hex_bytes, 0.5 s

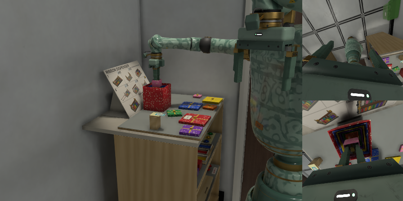R 24 310 1526, 0 100 1, 43 -1 90, 20. L 251 134 604, -1 100 0, -60 0 80, 110. Base. Camera 502, -1 28 96, 100 3 0

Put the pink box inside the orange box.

8028009A9800800800C8C800800800800800800000800800800
